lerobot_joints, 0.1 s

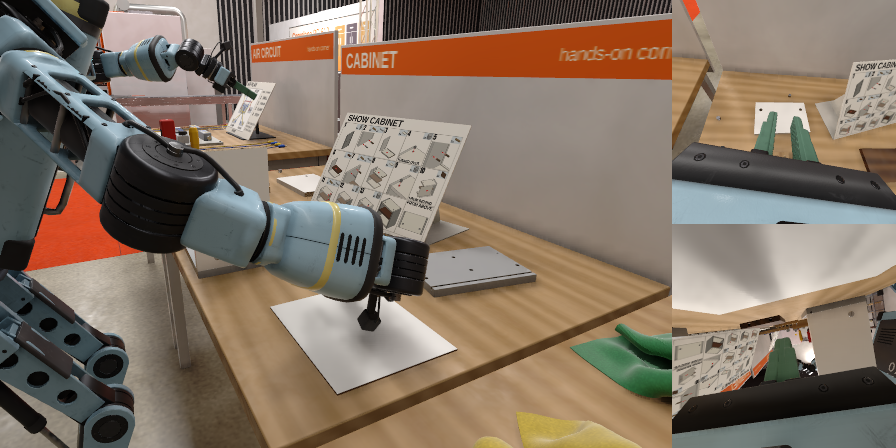R joints 64 59 -57 60 145 -84 68, 481 -373 824, 3 94 -35, -100 3 0, 0. L joints 101 78 -70 115 58 -48 35, 592 388 1069, 83 -12 -54, -18 -98 -6, 20. Torso joints 426. Base. Camera 149 -986 1139, 45 83 -33, 88 -48 1
{"right_j1.pos": 64.4, "right_j2.pos": 58.6, "right_j3.pos": -57.2, "right_j4.pos": 59.7, "right_j5.pos": 145.5, "right_j6.pos": -83.7, "right_j7.pos": 68.3, "right_grip.pos": 0, "left_j1.pos": 100.7, "left_j2.pos": 77.6, "left_j3.pos": -70.1, "left_j4.pos": 114.7, "left_j5.pos": 57.7, "left_j6.pos": -48.2, "left_j7.pos": 35.2, "left_grip.pos": 19, "t1.pos": 425.8, "forward.pos": 0.0, "left.pos": 0.0, "turn_left.pos": 0.0}

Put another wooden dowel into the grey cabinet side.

{"right_j1.pos": 64.4, "right_j2.pos": 58.6, "right_j3.pos": -57.2, "right_j4.pos": 59.6, "right_j5.pos": 145.5, "right_j6.pos": -83.8, "right_j7.pos": 68.3, "right_grip.pos": 0, "left_j1.pos": 100.2, "left_j2.pos": 76.1, "left_j3.pos": -72.2, "left_j4.pos": 110.7, "left_j5.pos": 70.4, "left_j6.pos": -49.3, "left_j7.pos": 12.5, "left_grip.pos": 19, "t1.pos": 425.8, "forward.pos": -0.2, "left.pos": 0.1, "turn_left.pos": 0.0}
